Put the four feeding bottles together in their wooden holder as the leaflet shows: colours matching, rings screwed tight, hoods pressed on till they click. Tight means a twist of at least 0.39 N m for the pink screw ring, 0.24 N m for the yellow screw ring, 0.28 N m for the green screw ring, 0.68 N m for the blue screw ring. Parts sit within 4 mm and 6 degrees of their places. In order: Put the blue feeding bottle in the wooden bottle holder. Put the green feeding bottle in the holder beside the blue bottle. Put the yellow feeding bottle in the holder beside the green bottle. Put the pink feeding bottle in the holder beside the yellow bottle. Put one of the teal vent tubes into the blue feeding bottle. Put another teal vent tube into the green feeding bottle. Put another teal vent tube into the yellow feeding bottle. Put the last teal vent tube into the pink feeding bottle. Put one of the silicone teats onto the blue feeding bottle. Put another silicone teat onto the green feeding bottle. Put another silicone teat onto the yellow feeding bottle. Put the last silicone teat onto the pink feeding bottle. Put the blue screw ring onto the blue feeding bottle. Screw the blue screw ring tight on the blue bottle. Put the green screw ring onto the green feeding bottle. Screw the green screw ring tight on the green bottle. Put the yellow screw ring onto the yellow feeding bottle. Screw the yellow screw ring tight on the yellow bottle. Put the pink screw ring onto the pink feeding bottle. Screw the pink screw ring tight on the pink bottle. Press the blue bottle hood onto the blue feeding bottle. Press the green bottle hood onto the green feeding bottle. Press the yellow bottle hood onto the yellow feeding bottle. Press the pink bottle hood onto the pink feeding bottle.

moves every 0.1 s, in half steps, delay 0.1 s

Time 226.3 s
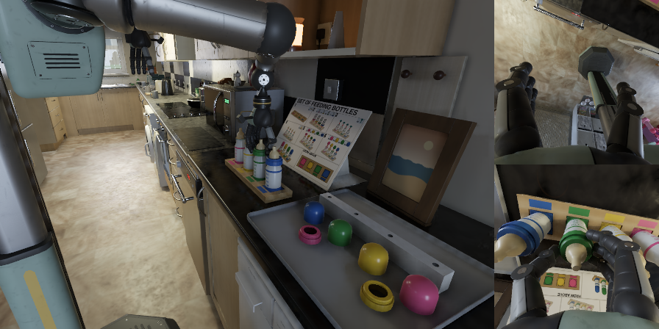C522 R508568462500600500449500586049t500466644i523523646m500532646r477523646e509484390 L393507520499600500564501423126t500576645i523426647m500426647r477426647e321428528

R499502496498590501500
R499502496498588501500
R499502496500588500500
R498502494500590500500
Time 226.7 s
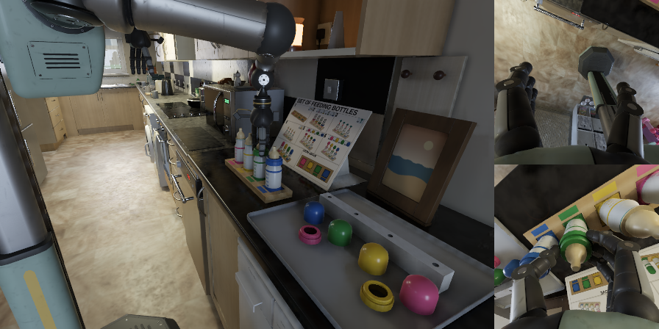C522 R508568462500600500513500599049t500466644i523523646m500532646r477523646e509484390 L393507520499600500564501423126t500576645i523426647m500426647r477426647e321428528

R498502494498588501500
R498502494499588503500
R498502494498588501500
R498502494498588501500
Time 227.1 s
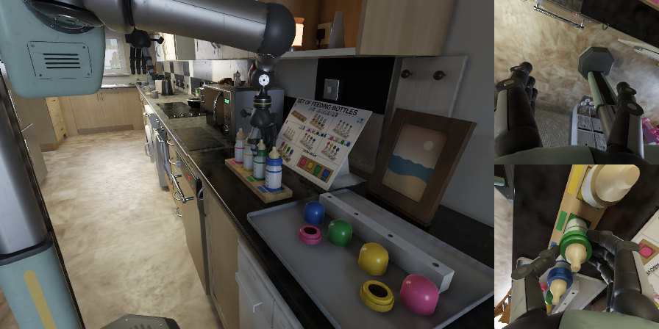C522 R508568462500600501572500569049t500466644i523523646m500532646r477523646e509484390 L393507520499600500564501423126t500576645i523426647m500426647r477426647e321428528

R498502494500568500500
R498502494500534500500
hold
Rt500526493i500484495r500484495
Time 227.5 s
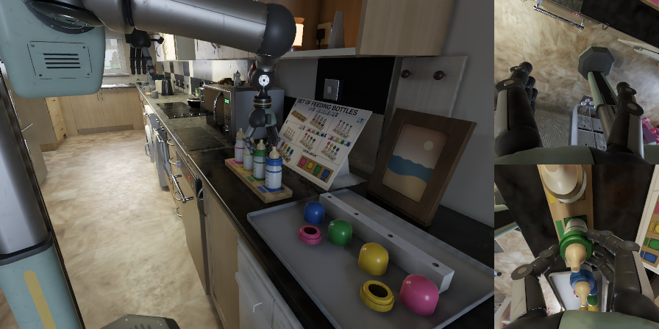C522 R508568462500600501593499536049t500466644i523523646m500532646r477523646e509484390 L393507520499600500564501423126t500576645i523426647m500426647r477426647e321428528

hold
R499498496500500500500t500513498i500492498m500493499r500492498
R498498494t500501500i500500501m500500501r500500501e501490504
R498498494501500502500t500500499i500501500m500501500r500501500e502486506
Rt500500499e501486504
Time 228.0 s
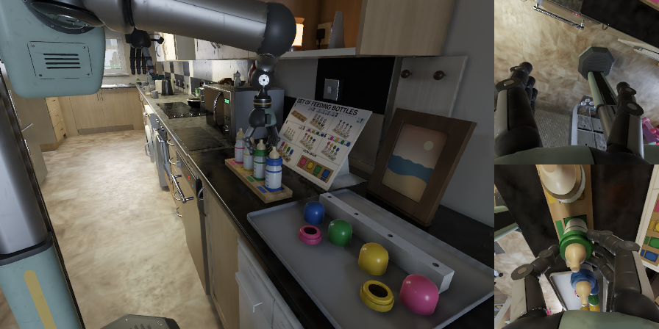C522 R508568461501600501593499536051t500464645i523524646m500533647r477524647e509482390 L393507520499600500564500423126t500576645i523426647m500426647r477426647e321428528

Rt500500499i500501499m500501499r500501499
Rt500499500m500501500e501486508
R499500498500476500500t500496500i500505500m500505500r500505500e500470515
R498498501500432500500t500492500i500513500m500508500r500512500e499438523
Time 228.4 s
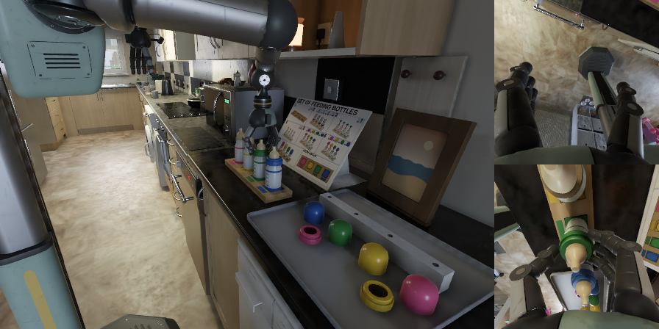C522 R508568461500600500592500538054t500463644i523526646m500535646r477525646e509478390 L393507520499600500564501423126t500576645i523426647m500426647r477426647e321428528

R498498501502402499500t500494501i500516501m500506501r500515500e498430520
R500496500503394501500t500498501i500510501m500502500r500510500
R499498498501394502500i500503500m500498500r500504500e496470514
R497496499502396499500t500503500i500499500m500497500
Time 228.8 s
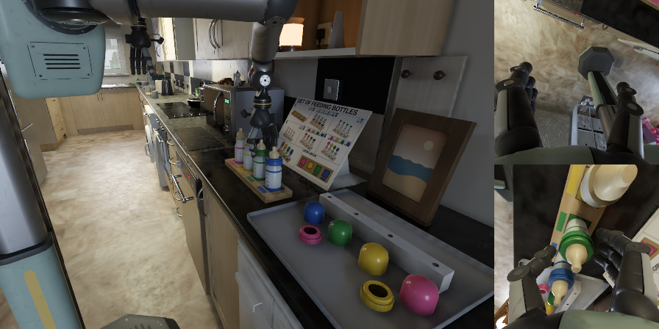C522 R508569461499600500545500589065t500458645i523540647m500541647r477538647e509467394 L393507520500600500564500423126t500576645i523426647m500426647r477426647e321428528

R497498499502396499500
R497500497500396500500
R499498498502396499500
R497498499502392499500
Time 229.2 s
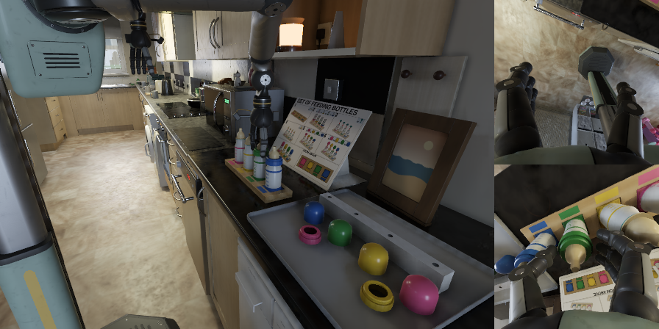C522 R507569462500600500468500595061t500460645i523538647m500538647r477538647e508462395 L393507520499600500564501423126t500576645i523426647m500426647r477426647e321428528

R497496499502392499500
R497498497500394500500
R499498496500394500500e490474516
R499498496502394499500e494484508
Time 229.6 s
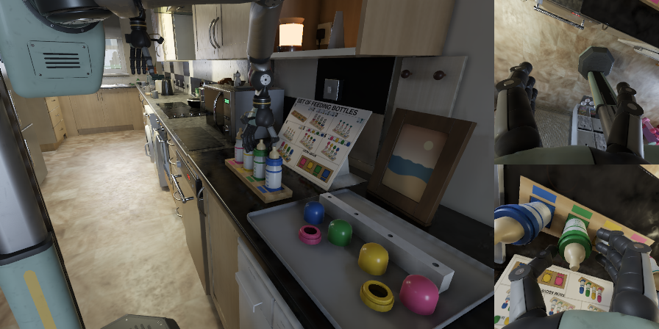C522 R507569462499600500409499542061t500460645i523538647m500538647r477538647e507457397 L393507520499600500564501423126t500576645i523426647m500426647r477426647e321428528

R499498496502394499500e497496505
R498498494502396499500e501506502
R499498496502396499500
R500500494500394500500e499500503
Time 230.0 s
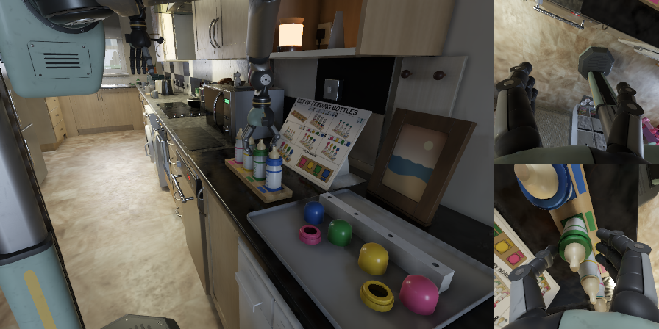C522 R507568461499600500407500464061t500460645i523538647m500538647r477538647e507456397 L393507520499600500564501423126t500576645i523426647m500426647r477426647e321428528

R501498496500394500500e499502503
R501498496502396499500e500502500
R499498498502394499500e500500500
R501500496502394499500e501508502
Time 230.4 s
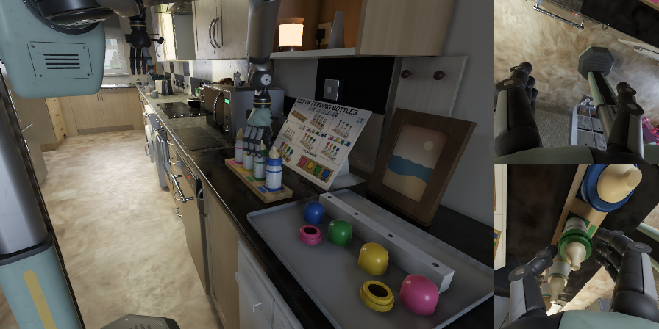C522 R507568461499600500461500408061t500460645i523538647m500538647r477538647e507456397 L393507520499600500564500423126t500576645i523426647m500426647r477426647e321428528

R501500497502394499500e499506504
R501498497502394499500e501508502
R501498497502394499500
R501498496502396499500e497498505
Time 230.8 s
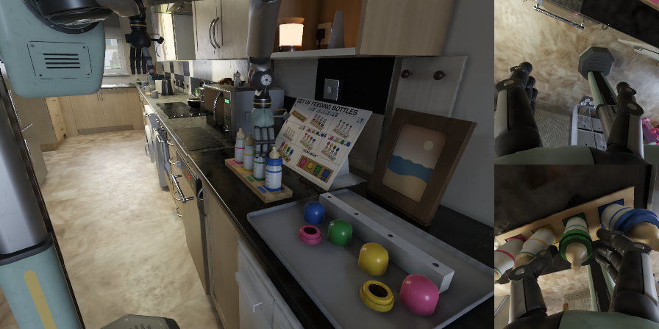C522 R508568461499600500540501408061t500460645i523538647m500538647r477538647e507456397 L393507520499600500564501423126t500576645i523426647m500426647r477426647e321428528

R499498498501396497500e499506504
R499498498499396498500e499506504
R501498497500420500500
R501500497500460500500
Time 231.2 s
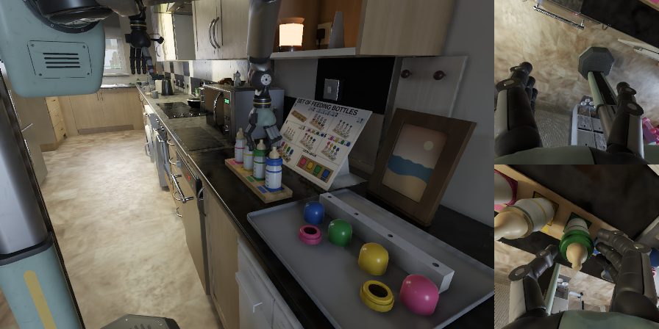C522 R508568461500600500593500462061t500460645i523538647m500538647r477538647e507456397 L393507520499600500564501423126t500576645i523426647m500426647r477426647e321428528

R499498498
hold
hold
Rt500503500i500497500m500496500r500497500
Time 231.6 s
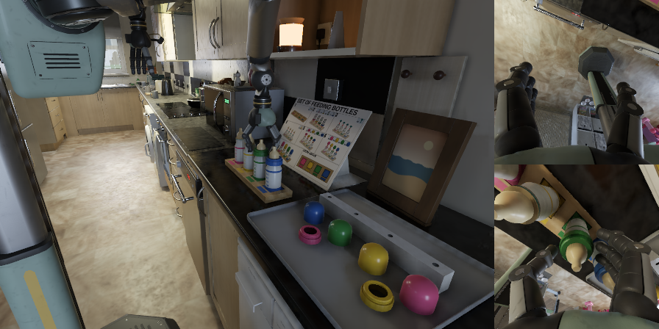C522 R508568461500600500596500472060t500460645i523538647m500538647r477538647e507456398 L393507520499600500564501423126t500576645i523426647m500426647r477426647e321428528

R499498496500502500500t500505500i500495500m500495500r500495500
Ri500495500m500495500r500495500
R499500498t500505500i500495500m500495500r500495500
Rt500499500i500495500m500500499r500495500
Rt500499500i500495500r500495500
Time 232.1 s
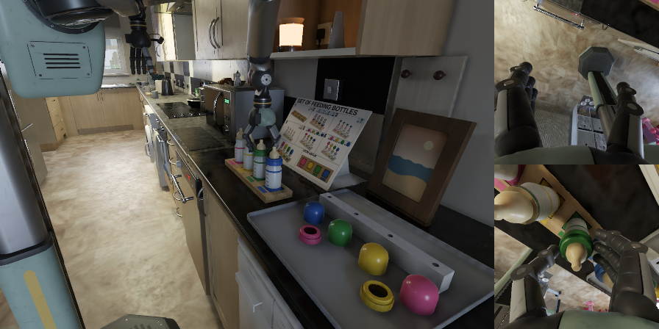C522 R508569461500600500596500471053t500464645i523533647m500534647r477533647e507456398 L393507520499600500564501423126t500576645i523426647m500426647r477426647e321428528

Ri500495500r500495500
Ri500495500r500495500
Ri500495500m500500501r500495500
Ri500495500r500495500
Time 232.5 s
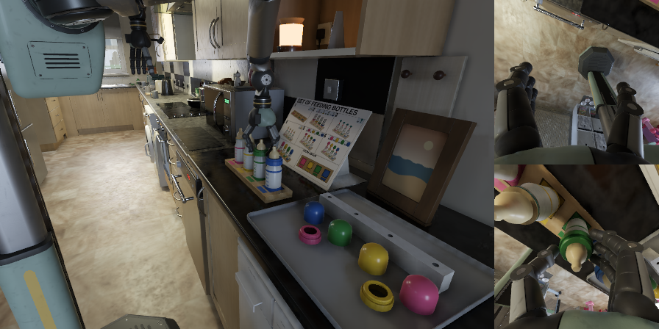C522 R508569461500600500596500471055t500463645i523527647m500535646r477527647e507456398 L393507520499600500564501423126t500576645i523426647m500426647r477426647e321428528

Ri500495500r500495500
Ri500499500r500495500
Rt500501500m500499500r500499500
R499498496501506502500t500512498i500495499m500494499r500496499
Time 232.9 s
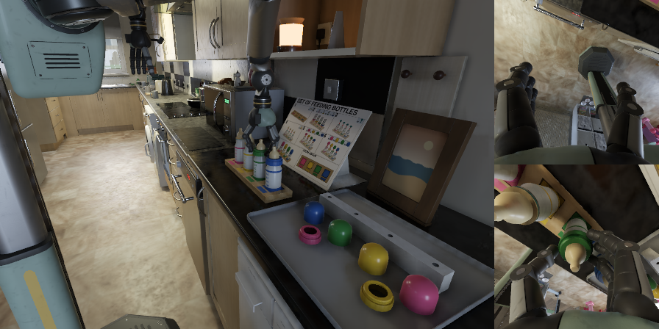C522 R508569461500600500596500471056t500462645i523524647m500535647r477523647e507456398 L393507520499600500564501423126t500576645i523426647m500426647r477426647e321428528

R499498496501540502500t500522495i500489497m500489498r500491497
R499500496500578500500t500528492i500485495m500486497r500486495
R498500494500598500500m500486497
R498500494500602500500t500527492i500484495m500484497r500485495
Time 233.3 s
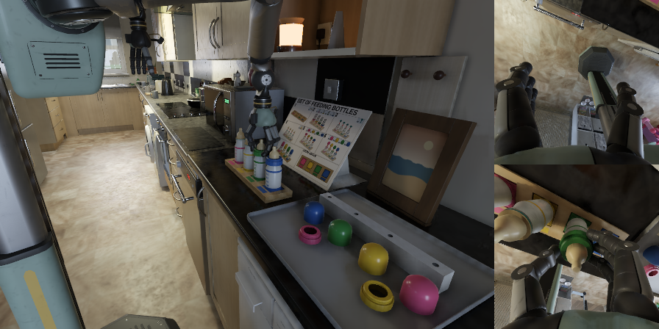C522 R508569461499600500571501430050t500466644i523523646m500533646r477523646e508460395 L393507520499600500564500423126t500576645i523426647m500426647r477426647e321428528

R496500495498604501500
R496500495498604501500
R496502495498604501500
R496504495498606501500e502522499
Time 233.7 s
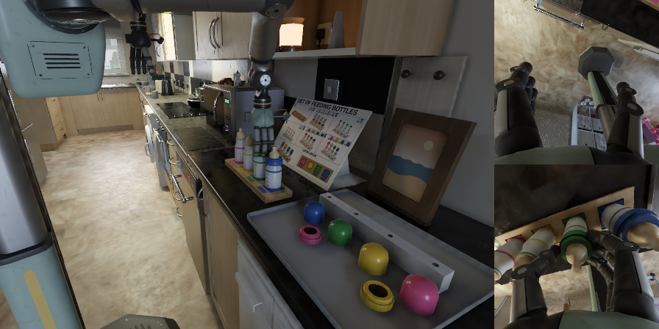C522 R507569461500600501501501400050t500465644i523523646m500533647r477522646e509466393 L393507520499600500564500423126t500576645i523426647m500426647r477426647e321428528

R496504495498604501500
R496504495498602501500
R496506495498604501500e500516506
R497508497498602501500e497506511
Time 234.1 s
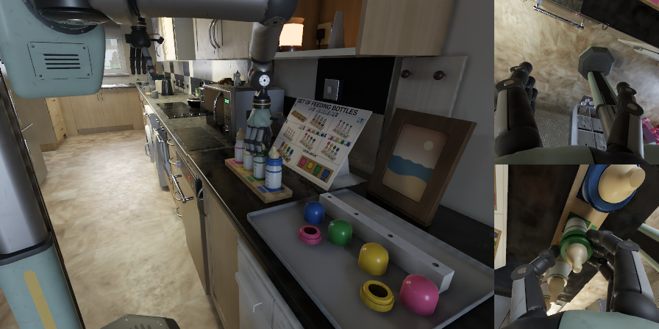C522 R507569461500600501429501429050t500465644i523523646m500533647r477522646e510469392 L393507520500600500564501423126t500576645i523426647m500426647r477426647e321428528

R497508497497602503500e497510511
R497508497499604503500e499506511
R497508497499604503500e498508507
R495510497499604503500e496504508
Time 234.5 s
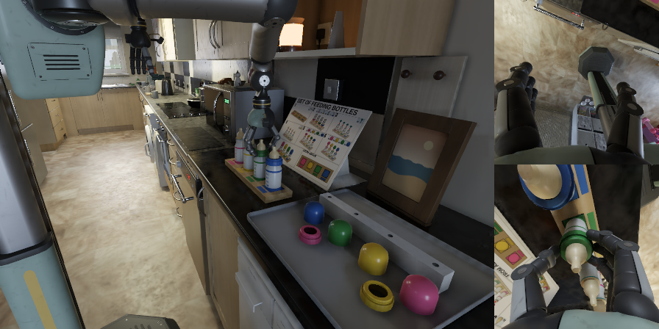C522 R508569462501600501400501500050t500465644i523523646m500533646r477522646e509470393 L393507520500600500564501423126t500576645i523426647m500426647r477426647e321428528

R494510496499602503500e498508507
R495510497499602503500e499510509
R497512497499602503500e499510509
R497512497499604503500e498510507
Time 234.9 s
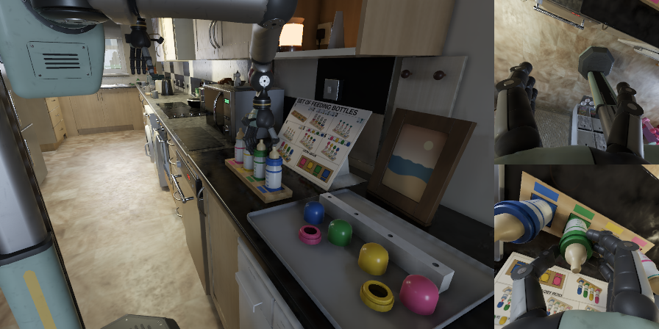C522 R508569462500600500429500571050t500465644i523523646m500533646r477522646e509470393 L393507520499600500564501423126t500576645i523426647m500426647r477426647e321428528

R497514497501604502500e500506506
R497514497501602502500e499510504
R497514497501592502500e499506504
R497514497501584502500e502508506
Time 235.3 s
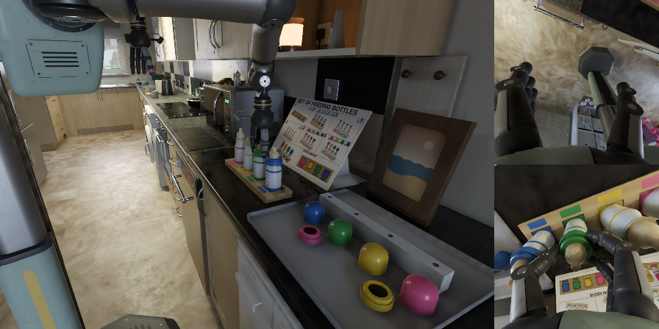C522 R508569462500600500497500600050t500465644i523523646m500533646r477522646e509470393 L393507520500600500564501423126t500576645i523426647m500426647r477426647e321428528

R497514497498574501500e497516505
R497514497498564501500e497520503
R497514497501552502500e500508500 Le504498501
R499514496501542502500e499498504
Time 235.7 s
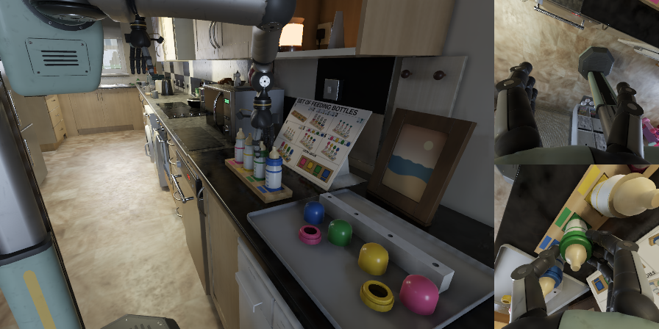C522 R508570462500600500543500590050t500465644i523522646m500533646r477523646e509471393 L393507520499600500564501423126t500576645i523426647m500426647r477426647e321427529

R498512494500534500500e499500504
R498512494500526500500
R498514494500516500500
hold
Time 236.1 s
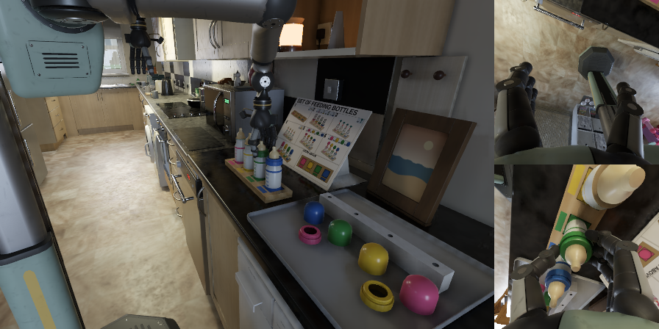C522 R508570462500600501558500581049t500466644i523521646m500532646r477523646e509470393 L393507520500600500564500423126t500576645i523426647m500426647r477426647e321428528

hold
hold
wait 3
R498504494t500514497i500493498m500493499r500492498
R498498494t500499500i500499500m500499500r500499500
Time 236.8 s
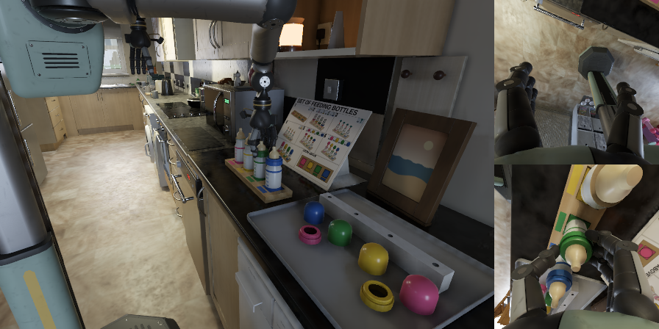C522 R508569462500600501559499581050t500465644i523521646m500533646r477523646e509470393 L393507520500600500564500423126t500576645i523426647m500426647r477426647e321428528

R499498496i500501500m500501500r500501500
hold
R498496494t500500499i500501500m500501500
Rt500499500i500501500m500501500r500501500
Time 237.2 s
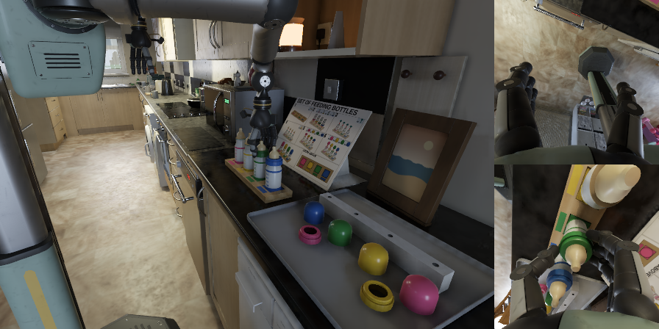C522 R508569462500600500560500580054t500463644i523523646m500535646r477525646e509470393 L393507520499600500564500423126t500576645i523426647m500426647r477426647e321428528

Rt500495500i500505500m500504500r500505500
Rt500492501i500514500m500508500r500513500
Rt500494500i500520499m500506500r500516499
Rt500497500i500514500m500503500r500511500
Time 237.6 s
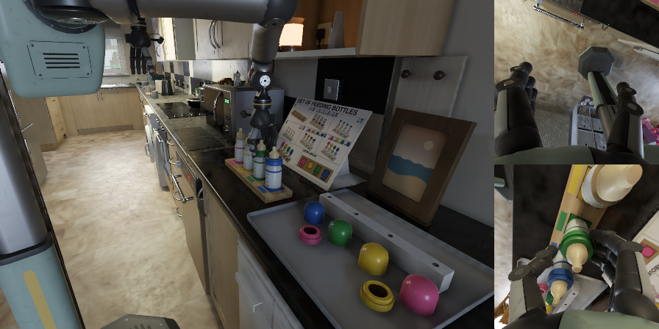C522 R508569461500600500560500580065t500458645i523534646m500541646r477536646e509470393 L393507520499600500564501423126t500576645i523426647m500426647r477426647e321428528

R499494498t500501500i500505500m500499500r500504500
R499472498e497470505
R499446498t500502500m500498500r500499500e500452500
R499432498e497448499
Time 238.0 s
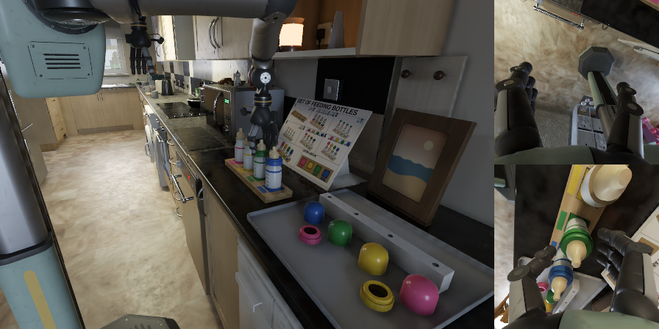C522 R508563461500600500560500580064t500458645i523540646m500540646r477540646e509464392 L393507520499600500564501423126t500576645i523426647m500426647r477426647e321428528

R501434491e496444495
R510448467e502458474
R523460442e510470446
R533480414501496502500e515486422
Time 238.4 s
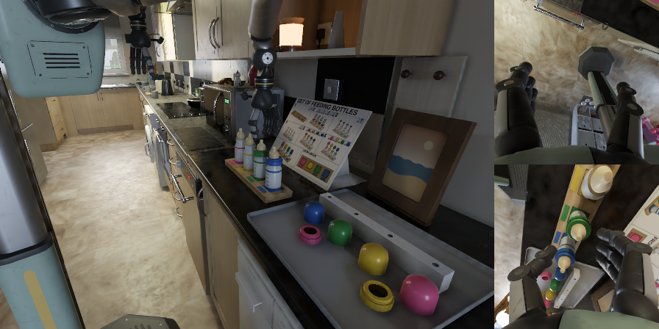C522 R510552455500600500560500580063t500459645i523539646m500539646r477540646e510455385 L393507520500600500564500423126t500576645i523426647m500426647r477426647e321428528

R541490399501490502500e513490410
R542500394500484500500
R542504394500478500500
R542508394498472501500
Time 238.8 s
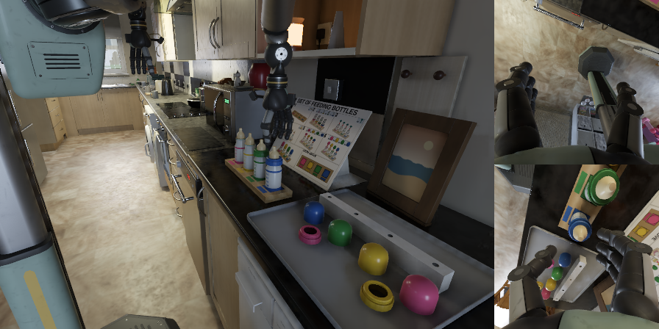C522 R520551433500600501550499587063t500459645i523539646m500539646r477540646e512454363 L393507520499600500564501423126t500576645i523426647m500426647r477426647e321428528

R540512397498470501500
R541514399500468500500e490504421
R540514397500468500500e486508423
R540516395499466498500e483522421
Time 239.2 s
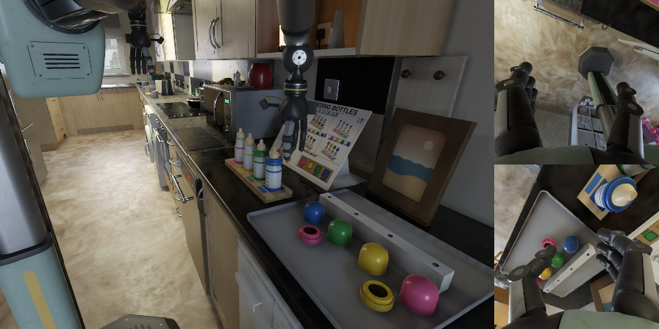C522 R529554411499600500528500596063t500459645i523539646m500539646r477540646e509456344 L393507520499600500564500423126t500576645i523426647m500426647r477426647e321428528

R540520395499464498500e481524426
R540522395500462500500
R539524397500462500500
R537526400499464498500
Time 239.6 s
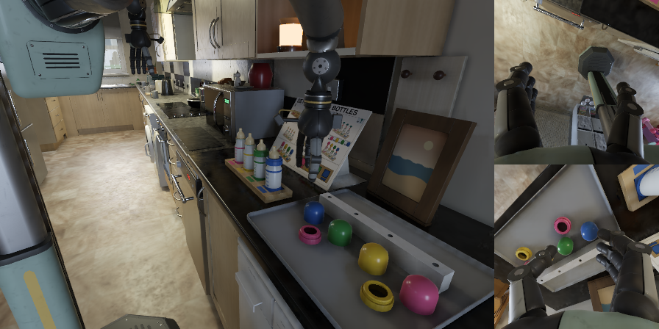C522 R538559388499600501500499600063t500459645i523539646m500539646r477540646e504461328 L393507520499600500564501423126t500576645i523426647m500426647r477426647e321428528

R539528399499464498500
R537530400497466499500
R536532402498468501500
R536534402500470500500
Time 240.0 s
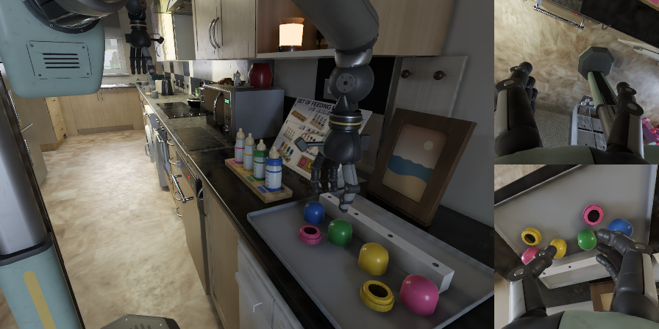C522 R546566366499600500475500597063t500459645i523539646m500539646r477540646e499466319 L393507520499600500564501423126t500576645i523426647m500426647r477426647e321428528

R536538402499472498500e487524479
R535546405499478498500e494524489
R535550411499482498500e498522501
R529552426e505522509
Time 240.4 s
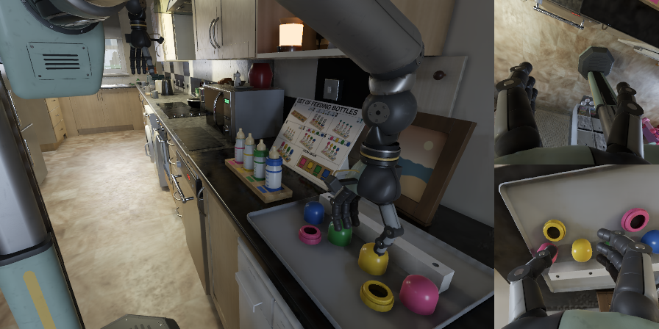C522 R554577346499600500459499591063t500459645i523539646m500539646r477540646e497470316 L393507520499600500564501423126t500576645i523426647m500426647r477426647e321428528

R521556441499496498500
R510548465
R504534486
R499516496
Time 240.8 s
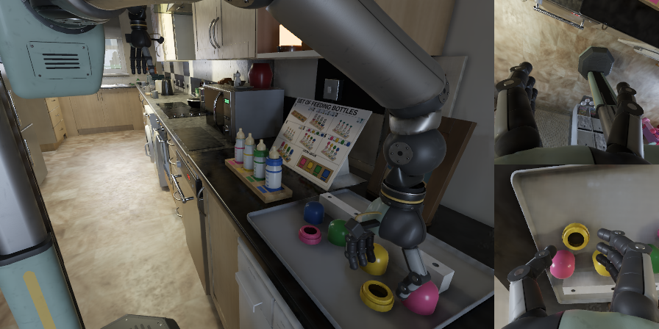C522 R558588338499600500457499590063t500459645i523539646m500539646r477540646e499474319 L393507520499600500564501423126t500576645i523426647m500426647r477426647e321428528

hold
hold
hold
hold
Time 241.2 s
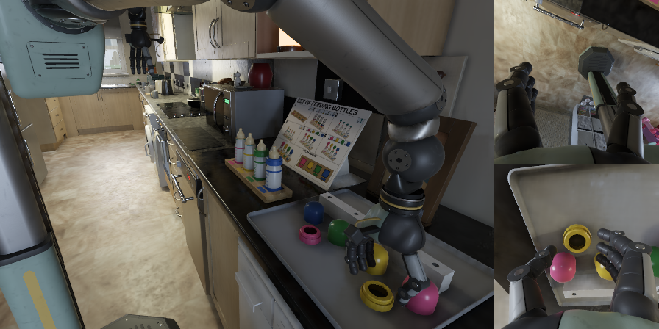C522 R558589338499600500457499590063t500459645i523539646m500539646r477540646e499474319 L393507520499600500564501423126t500576645i523426647m500426647r477426647e321428528

hold
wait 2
R494496502
hold
R496498501
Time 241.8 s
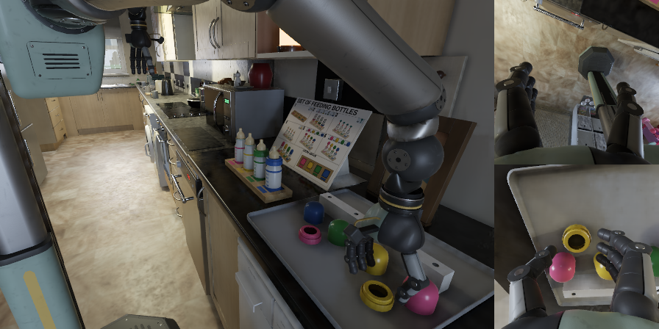C522 R558588338499600500457499590063t500459645i523539646m500539646r477540646e498474318 L393507520499600500564501423126t500576645i523426647m500426647r477426647e321428528

R498498501
hold
R498500501
R497514499499500498500
R497532499
